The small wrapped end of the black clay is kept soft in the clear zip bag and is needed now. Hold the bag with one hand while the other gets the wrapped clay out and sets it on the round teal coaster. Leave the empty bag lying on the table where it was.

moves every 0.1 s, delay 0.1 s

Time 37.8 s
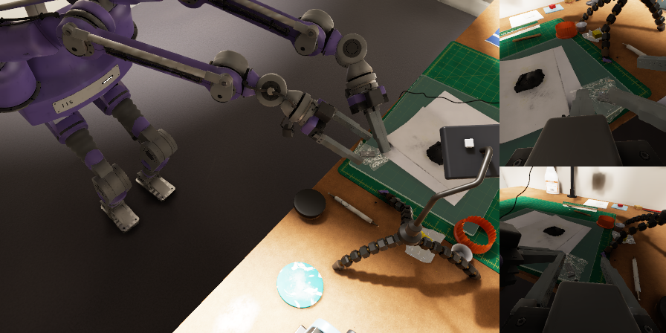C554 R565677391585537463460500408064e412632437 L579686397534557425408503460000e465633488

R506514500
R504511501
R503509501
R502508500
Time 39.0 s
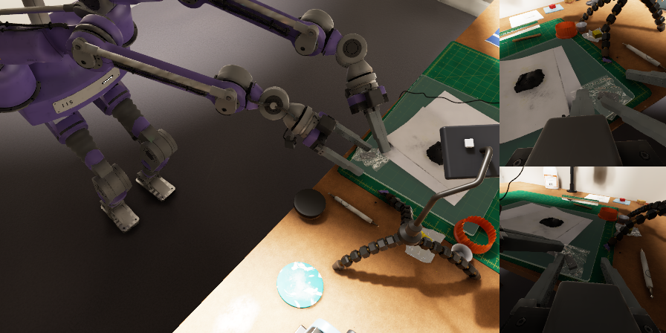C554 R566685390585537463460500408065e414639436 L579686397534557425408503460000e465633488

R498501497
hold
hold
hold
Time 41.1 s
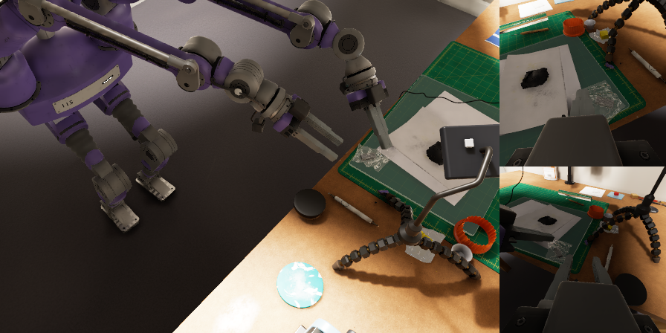C554 R547669385580550468463500407034e400611433 L578681396540564435414500448000e463628486

L499500500502496502500
hold
hold
hold
hold
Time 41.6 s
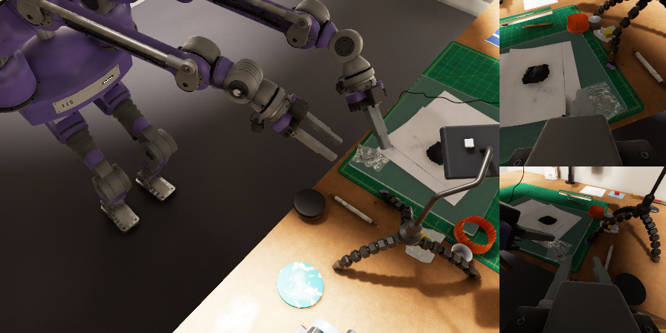C554 R546669385580550468463500407034e400610433 L578681396542567438417500444000e461627484

hold
L499501500497501501500
L498501500494503502500
L497502500491505503500
L496503500489505503500
L497503501491504502500
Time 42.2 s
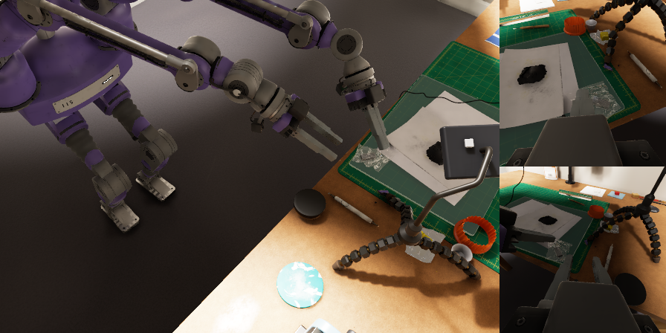C554 R546669385581550468463500407034e400610433 L577682396537563432415493447000e462627486

L498504500494502502500
L499506500
L500507500
L500507500
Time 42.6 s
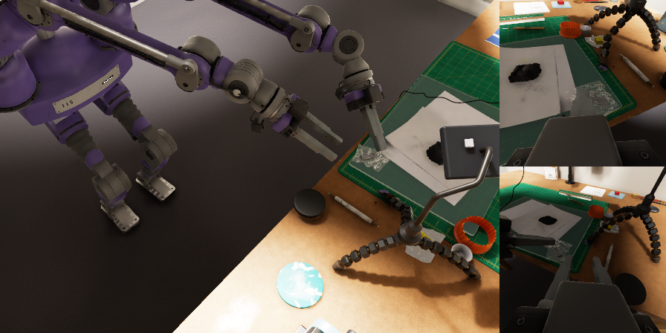C554 R546669385581550468463500407034e400610433 L576683396533557425414486451000e463627488

L500506500
L500505500
L500505500
hold
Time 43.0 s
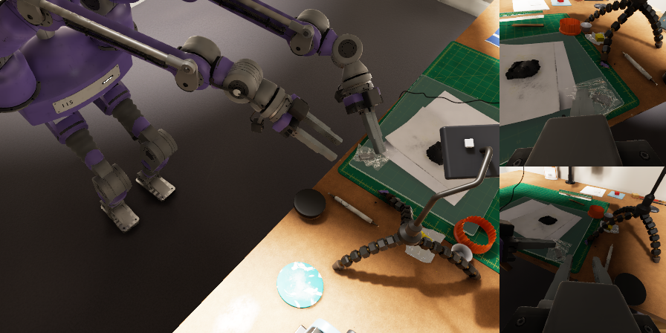C554 R546669385581550468463500407034e400610433 L576686396533557425414486451000e464628487

hold
L499504499501501500500
L498504499501501499510
L497504498502500499508
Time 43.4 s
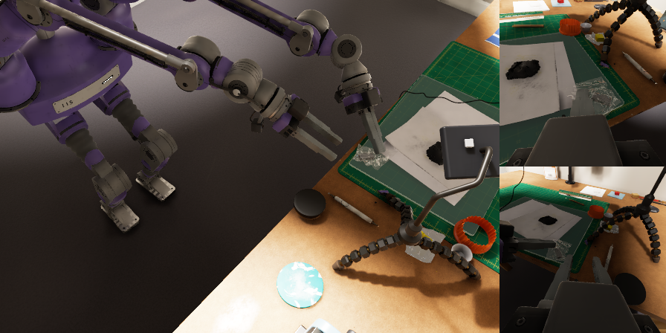C554 R546669385581550468463500407034e400610433 L576686396534556424414486452000e464628487

L496504497503500498511
L497505497
L497504497502500499510
L496504497502500499500
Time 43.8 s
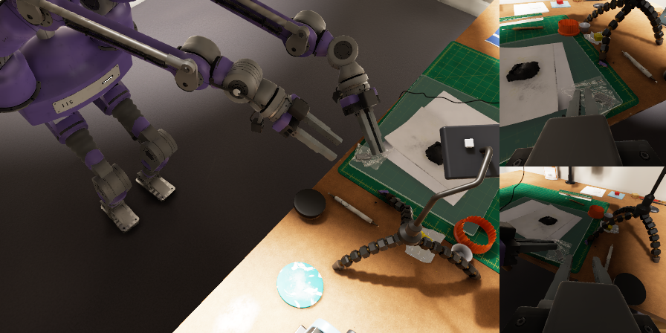C554 R546669385581550468463500407034e400610433 L575686396536556425413490451007e462625487

L497504497502501499507
hold
hold
hold
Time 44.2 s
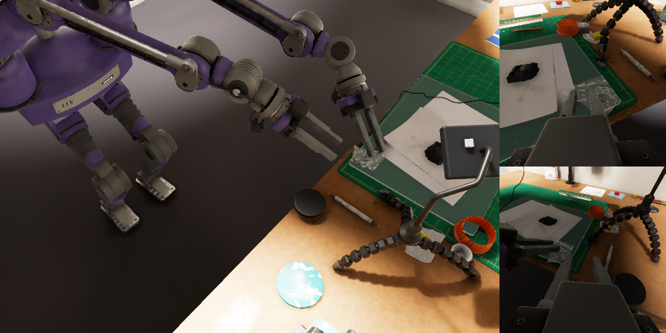C554 R546669385581550468463500407034e400610433 L574686395537557426413493451021e461624487

hold
hold
hold
hold
L499504498
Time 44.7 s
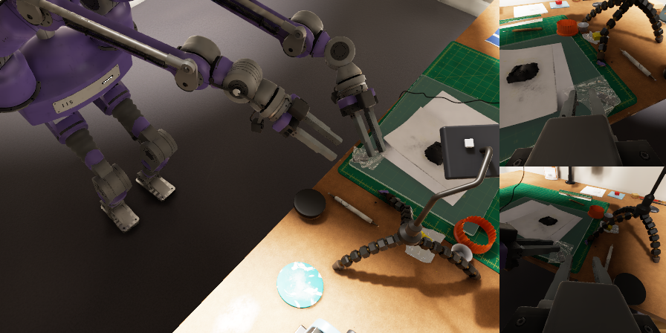C554 R546669385581550468463500407034e400610433 L574686395537557426413493451021e461624487

hold
hold
hold
hold
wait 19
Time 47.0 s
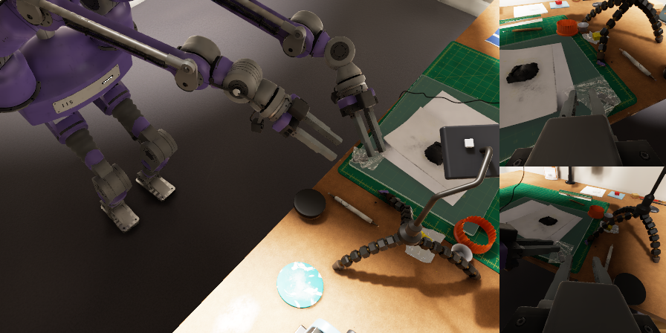C554 R546669385581550468463500407034e400610433 L574686395537557426413493451021e461624487

hold
hold
hold
hold
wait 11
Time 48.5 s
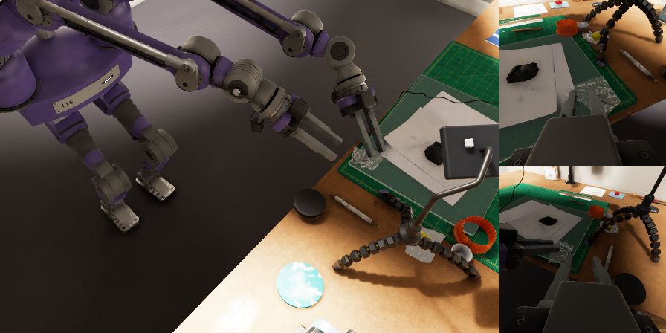C554 R546669385581550468463500407034e400610433 L574686395537557426413493451021e461624487

hold
hold
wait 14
L499502498
L499500498501500501497
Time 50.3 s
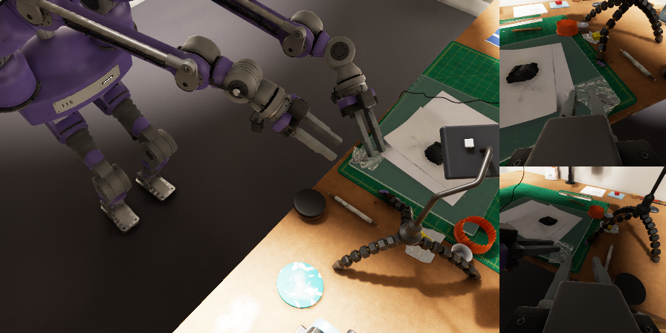C554 R546669385581550468463500407034e400610433 L574686395537557426413493451021e461624487

L498496499
L496492501501500500490
L493491505503501499500
L489494507505501499495
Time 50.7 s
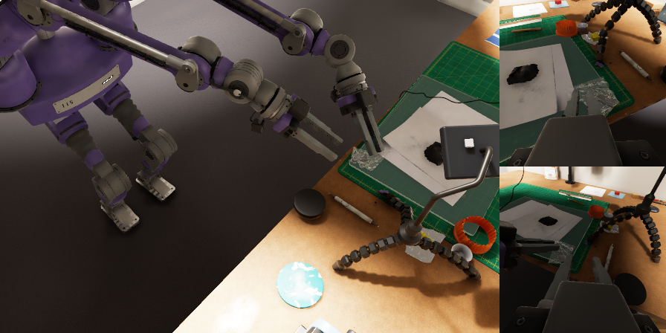C554 R547669385581550468463500407034e400610433 L573684395536558427413493451012e460622487

L487497508506501499500
L487498508506501499495
L490499507504501499500
L493499505503501500500
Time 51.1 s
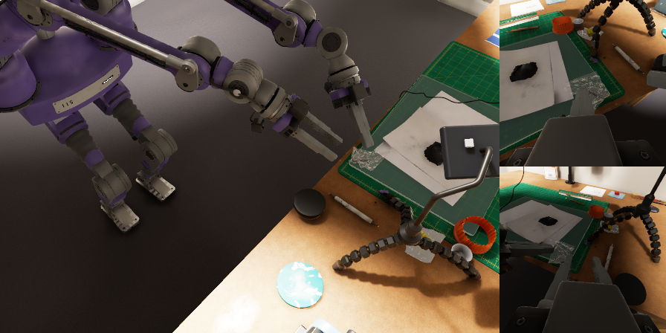C554 R546669385581550468463500407034e400610433 L568682398536563431412499452000e456614488

hold
hold
hold
L500502500
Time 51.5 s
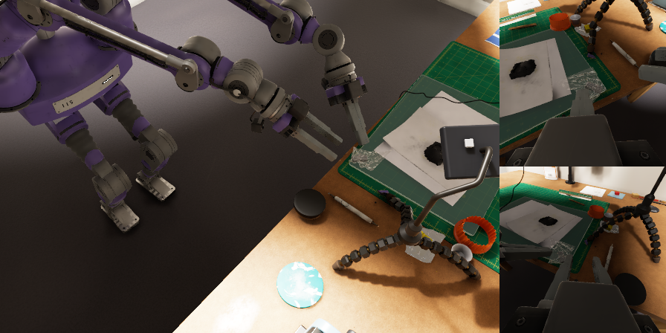C554 R546669385581550468463500407034e400610433 L566682400536564432412500453000e455612488

L500505499
L501508498
L501510498
R502501501 L500510499
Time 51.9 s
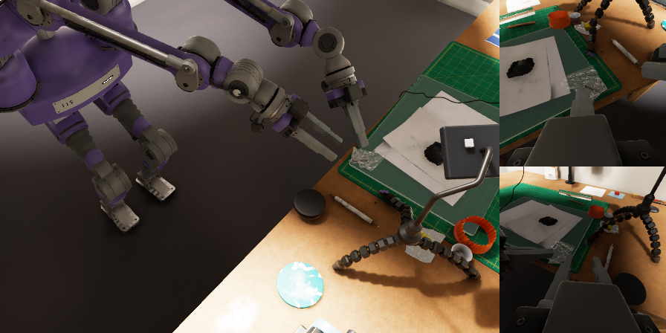C554 R546669385581550468463500407034e400610433 L566684399536564432412500453000e456613488

R504501502499499500500 L500507500
R507502504499497500500 L502504501
R511504507500496499500 L504504502
R514506508500495499500 L507503504
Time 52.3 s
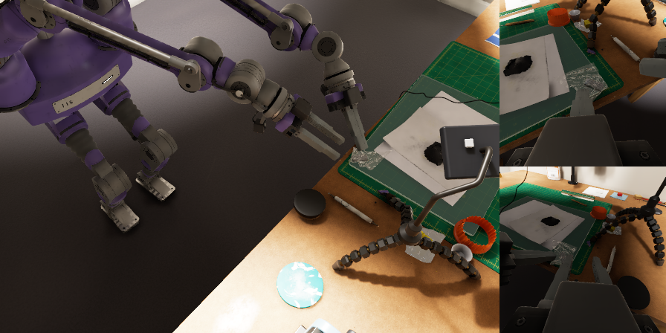C554 R549670386581550470466500406034e401612433 L566686399536564432412500453000e456615487

R515507509500495499500 L510503505
R515506509500495499500 L511504505
R515506510500495499500 L510504504
R514506509500495499500 L508503503
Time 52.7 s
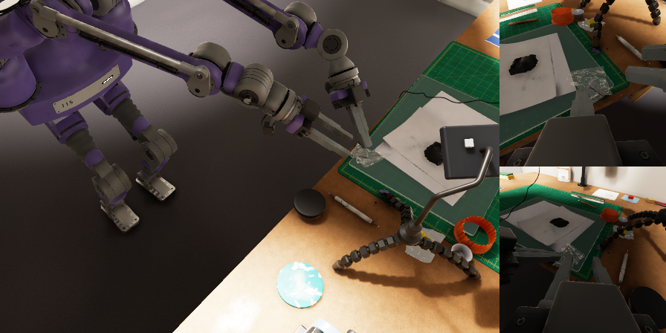C554 R555672390584548476473500404034e404617433 L569686401536564432412499453000e458616488

R513506508499495499500 L506503502
R510504506499496499500 L504503501
R507502504
R504502502500499500500
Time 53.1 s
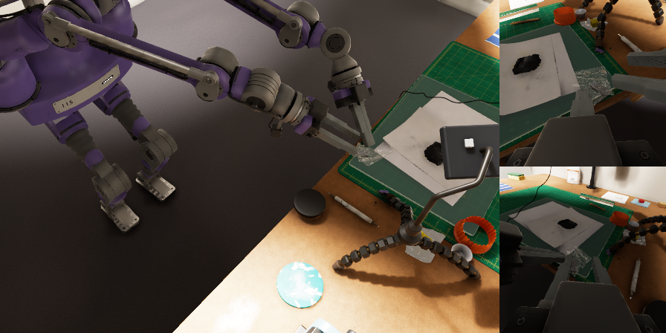C554 R559674393586547481479500402034e407623433 L571686402535564432412499453000e459618488

hold
hold
hold
R501502500500500500503 L501502500
R502504500 L501500500
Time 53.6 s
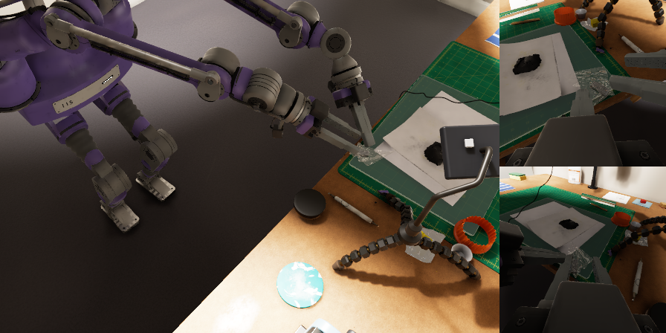C554 R560674394586547482479500402034e408624433 L571686402536564432412500453000e459618488

R503506500 L500497500500498500500
R504508501 L498496500500496500500
R503509501500501499500 L495497500500496500500
R503510501 L496500500500496500500
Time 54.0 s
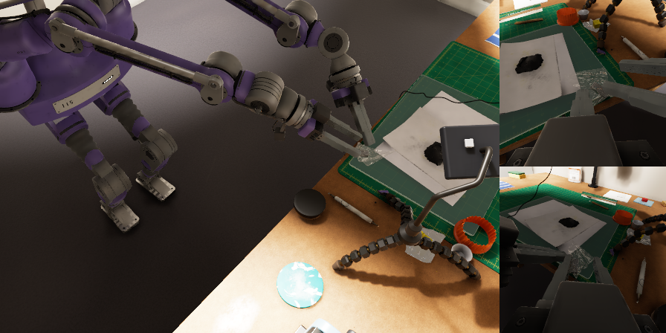C554 R561677394586547481479500402037e409626433 L571685402538564433413500450000e458616488

R504510501 L497504500500497500500
R504509501 L499506499
R503507500500501499500 L500506500501499500500
R502505500 L500505500
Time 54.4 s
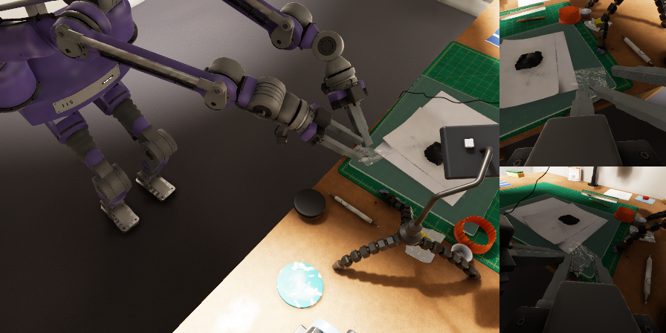C554 R563681394587546481478500402037e410630433 L569686402541564435415500447000e456614488

R502503500
hold
hold
hold
R500502500
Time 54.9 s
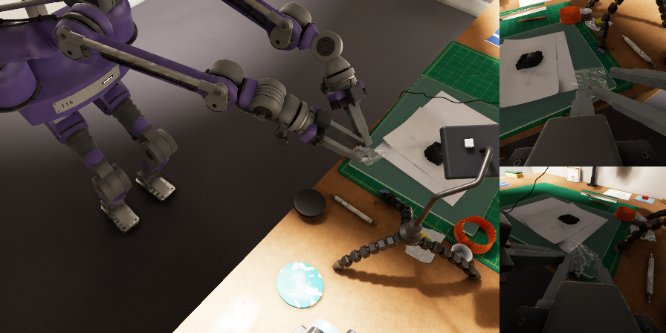C554 R563682395587545480478500403037e411631434 L569686402541564435416500446000e456614488

R500504500
R501507499
R501508499
R501507498
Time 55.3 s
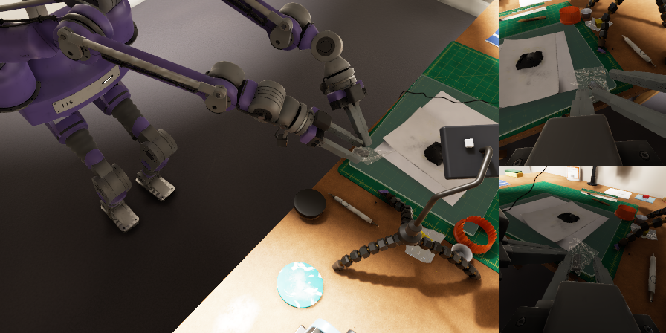C554 R563683395587545480477500403037e411632434 L569686402541564435416500446000e456614488

R500505497
R500503495
R500502494
R500502493
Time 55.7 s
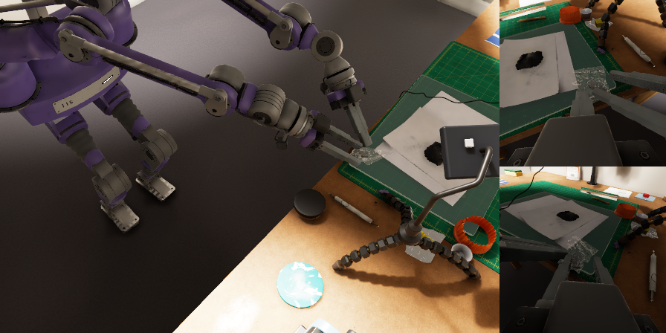C554 R563685394587545480478500403038e411633433 L569686402541564435416500446000e456614488

R500502493 L501506500
R500501494
hold
R501501498
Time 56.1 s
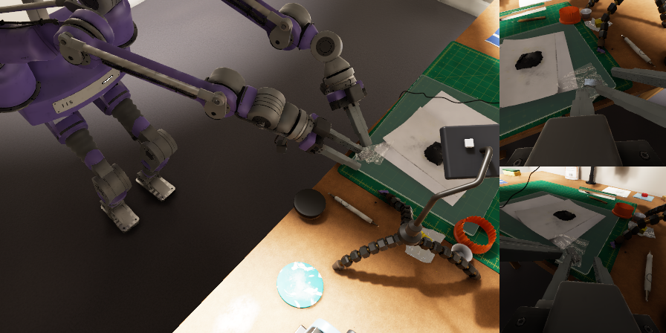C554 R563685391587545480478500403038e411634432 L569686402541564435416500446000e456614488

hold
hold
hold
hold
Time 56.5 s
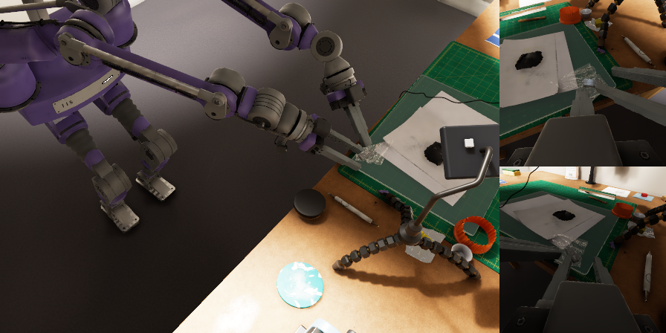C554 R563685391587545480478500403038e411634432 L569686402541564435416500446000e456614488

hold
hold
R500498500
R500496500500499500500
